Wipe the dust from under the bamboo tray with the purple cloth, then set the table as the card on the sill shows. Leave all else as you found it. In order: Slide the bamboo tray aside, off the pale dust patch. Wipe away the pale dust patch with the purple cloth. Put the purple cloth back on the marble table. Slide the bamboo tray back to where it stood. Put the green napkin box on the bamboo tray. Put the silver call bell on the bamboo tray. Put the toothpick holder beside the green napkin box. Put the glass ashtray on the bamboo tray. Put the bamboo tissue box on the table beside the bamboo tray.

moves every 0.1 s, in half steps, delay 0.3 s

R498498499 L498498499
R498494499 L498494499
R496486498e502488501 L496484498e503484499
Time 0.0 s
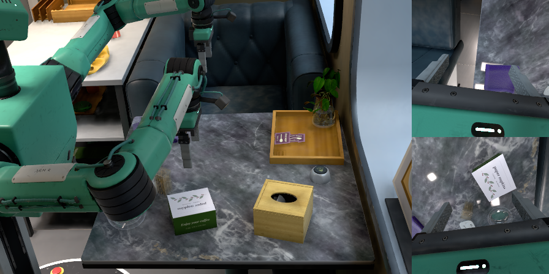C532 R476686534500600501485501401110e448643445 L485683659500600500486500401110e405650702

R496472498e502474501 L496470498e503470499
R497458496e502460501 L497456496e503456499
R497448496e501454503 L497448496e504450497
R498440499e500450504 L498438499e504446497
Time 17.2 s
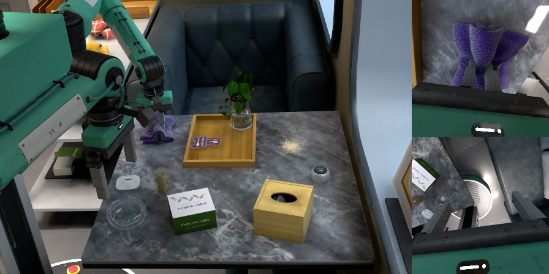C532 R446649460500600501469501405110e387614390 L443728634500600500400500498016e396629702

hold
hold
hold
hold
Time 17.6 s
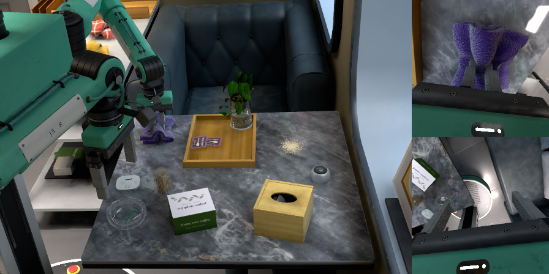C532 R446649460500600501469501405110e387614390 L443728634500600500400500498016e396629702

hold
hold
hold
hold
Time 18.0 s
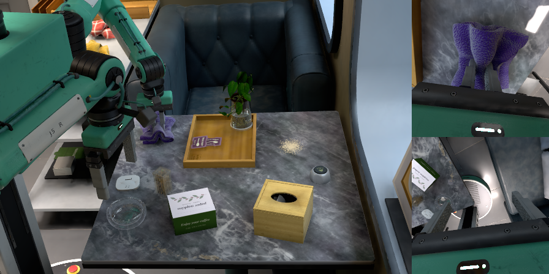C532 R446649460500600501469501405110e387614390 L443728634500600500400500498016e396629702

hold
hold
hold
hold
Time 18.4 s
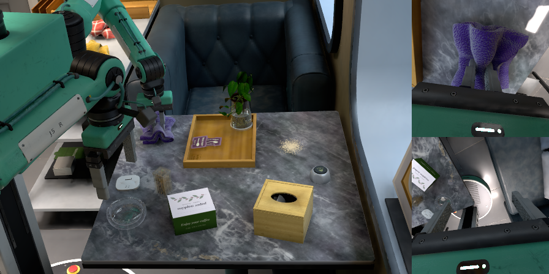C532 R446649460500600501469501405110e387614390 L443728634500600500400500498016e396629702

L498502501
L496488501496500505500
L494468498492500512500
L496436491488500520500e477504502
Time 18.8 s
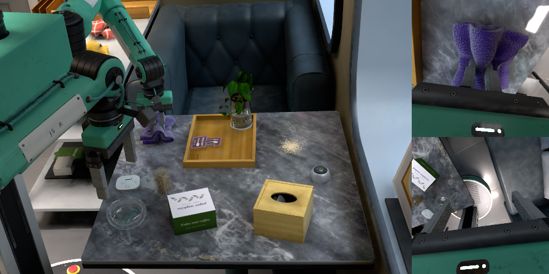C532 R446649460500600501469501405110e387614390 L443728634500600500400500498016e396629702

L499412479487500525500e489510501
L509414453489502524500
L519430429495502517500
L531456409502504509500
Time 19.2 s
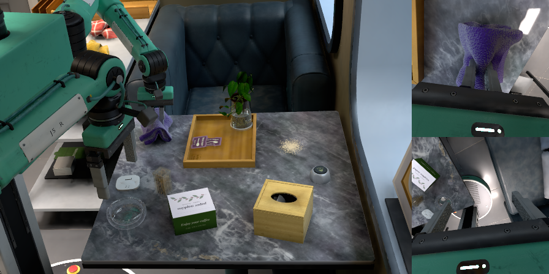C532 R446649461500600501468501405110e387614390 L442722634493600495400493498016e392629702

L537478400508504502500
L544490400509504498500
L549492403507504496500
L558492408506504493500
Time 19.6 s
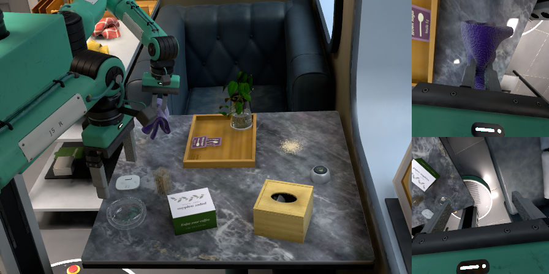C532 R446649460500600501468501405110e387614390 L447707620482598492402482500016e408631701

L567492413506504491500e636490421
L578492420505504491500e617486420
L586492428503504490500e593486426
L593492438499504489500e571494436
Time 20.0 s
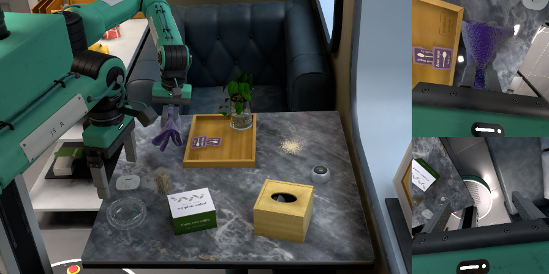C532 R446649460500600501469501405110e387614390 L457706600485599499401485501016e442631689

L599490448497504489500e555492442
L604492460497504489500
L607492471499504489500
L612490483499504489500
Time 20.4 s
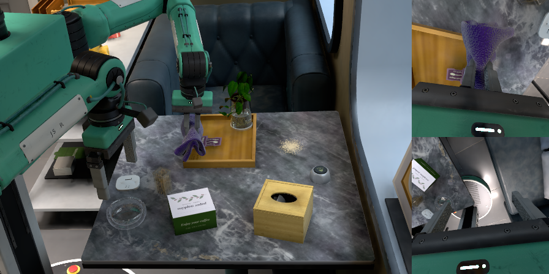C532 R446649460500600501469501405110e387614390 L475704585491600501400491503016e462629673

L612490493500504492500
L612492506500504494500e523496469
L612494516499504496500e520494472
L610494524499504496500e521496470
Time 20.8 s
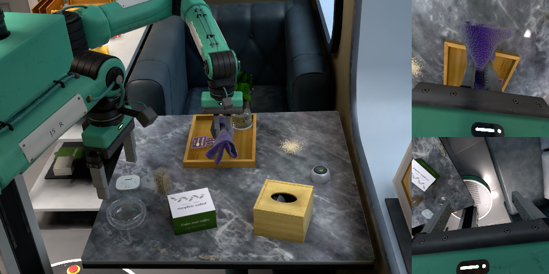C532 R446649460500600501468501405110e386614390 L498703578497600500400497505016e470628664

L607500527501504496500
L593522525501504496500
L575544520
L544548514
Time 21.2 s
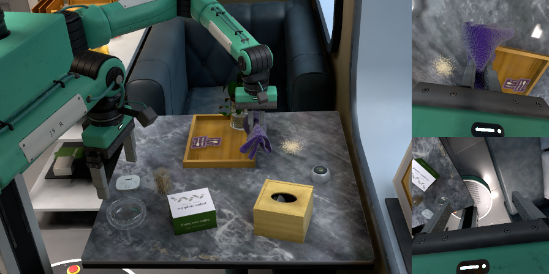C532 R446649460500600501469501405110e386613390 L522701580499600500400499507016e475627658

L519540507
L503522505
hold
hold
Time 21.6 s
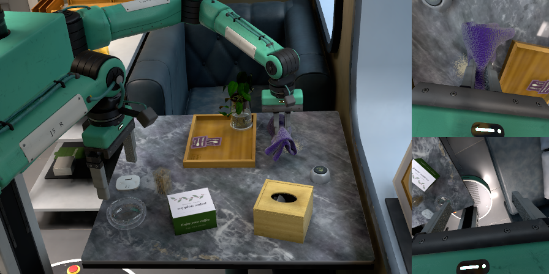C532 R446649460500600501468501405110e386613390 L537708584499600500400499508016e478631652

hold
L498498499
L498498499501504498500
hold
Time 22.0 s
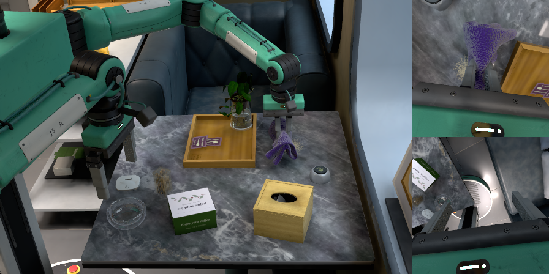C532 R446649460500600501469501405110e386613390 L538711584500600500400500508016e478632652

hold
hold
hold
hold
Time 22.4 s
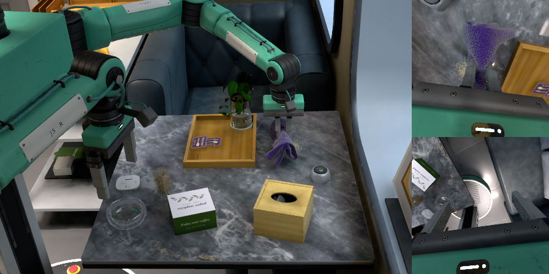C532 R446649460500600501468501405110e386613390 L538711584500600501400500509016e478632652

hold
hold
hold
hold
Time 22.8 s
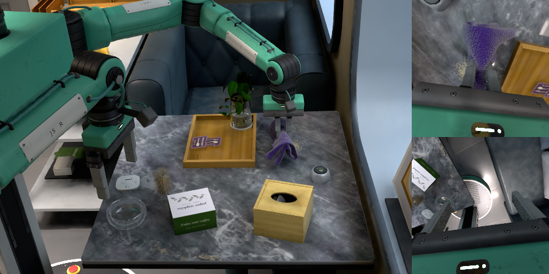C532 R446649460500600501468501405110e386613390 L538711584500600501400500509016e478632652

hold
hold
hold
hold
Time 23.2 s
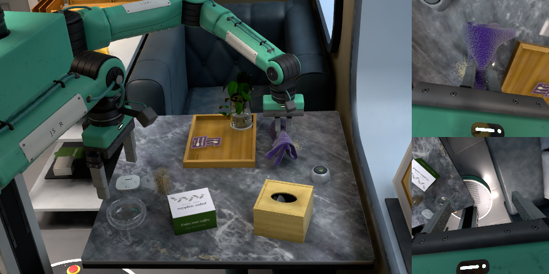C532 R446649460500600501469501405110e386613390 L538711584500600501400500509016e478632652

hold
hold
hold
hold
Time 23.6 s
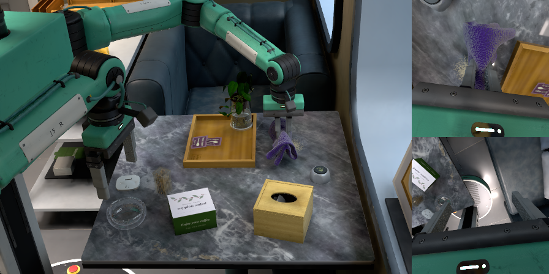C532 R446649460500600501469501405110e386613390 L538711584500600501400500509016e478632652

L502512509
L505530520
L507544529e497514503
L509550534499502498500e500516500
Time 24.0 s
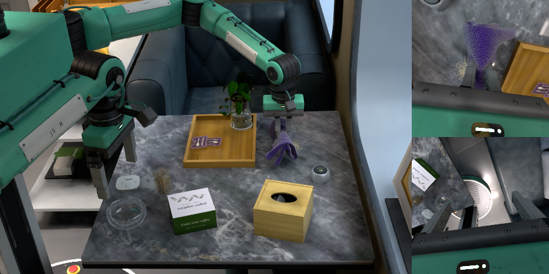C532 R446649460500600501469501405110e386613390 L538711584500600501400500509016e478632652

L509552534
L512550532
L526540518
L542526507
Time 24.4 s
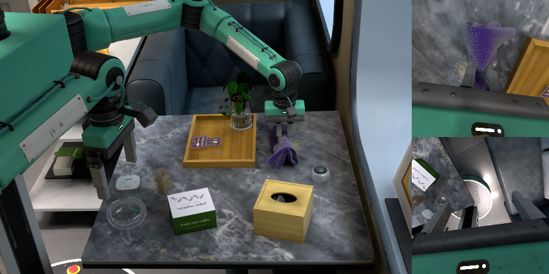C532 R446649460500600501469501405110e386614390 L540720589500600500400500509016e478635653

L546518523
L542516551
L523516575
L501514581e486500529
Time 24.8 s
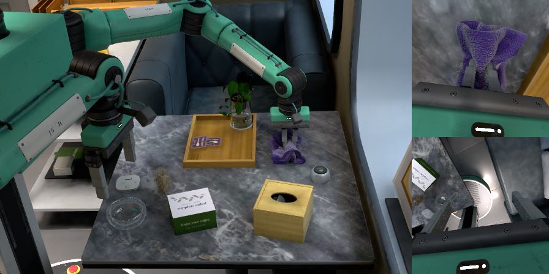C532 R445649460500600501469501405110e386613390 L545727593500600500400500510016e479639650

L471514562
L448514531
L445514487
L458514449
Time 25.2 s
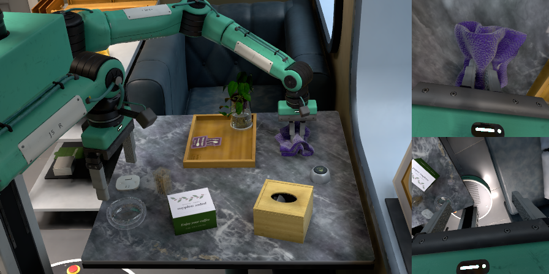C532 R445649460500600501468501405110e386614390 L551727604501600499401501510016e477640653

L481514426
L504514424
L531514457e531510446
L547514496
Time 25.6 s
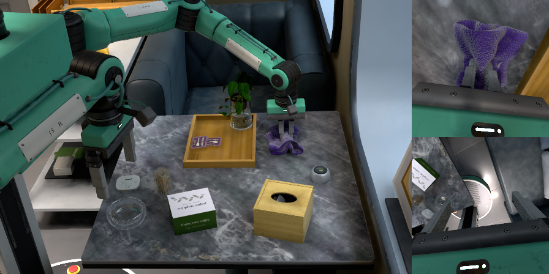C532 R445649461500600501469501405110e387614390 L543727604502600500400502510016e474638658

L541514538
L523514566
L497514580
L474512574
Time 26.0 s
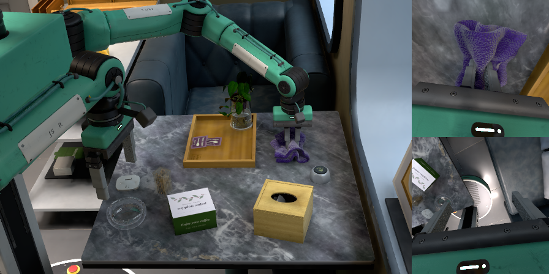C532 R445649460500600501469501405110e387613390 L548727595500600500400500510016e479639650

L456498532
L452480487e488482522
L462452450e504474499
L476426427e512472485
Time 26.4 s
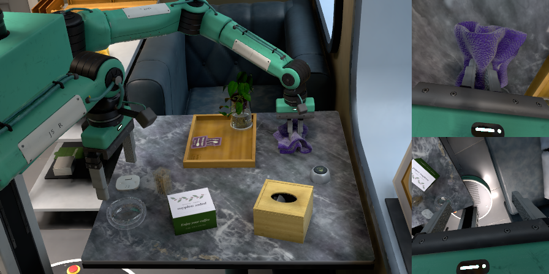C532 R445649460500600501468501405110e386613390 L549727608501600499401501510016e475640656

L480426412e523474469
L479442403e531480455
L475462400e530488452
L476470404e531490448
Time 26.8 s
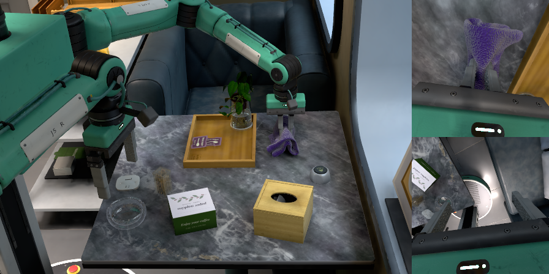C532 R446649461500600501469501405110e387614390 L542719601501600500400501510016e474635659

L479480426
L486484451
L492492477
L496498493
